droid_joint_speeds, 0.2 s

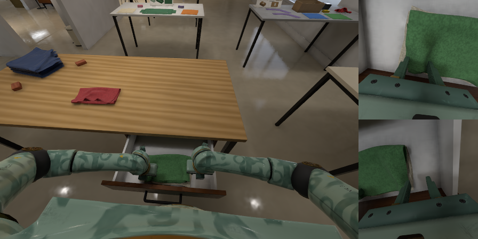R joints 43 24 -89 102 66 -97 -70, 303 -66 766, 5 0 -100, 2 -100 0, 40. L joints 42 41 -94 104 56 -77 -79, 286 176 721, 5 -1 -100, 2 -100 1, 46. Torso joints 392. Base. Camera 122 6 1421, 60 5 -80, 8 -100 0

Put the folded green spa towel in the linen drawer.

[-0.01, -0.07, -0.01, -0.05, -0.01, -0.01, 0.03, 0.64, 0.00, 0.04, 0.00, 0.01, -0.01, 0.03, -0.03, 0.58, 0.000, 0.000, 0.000, 0.00]
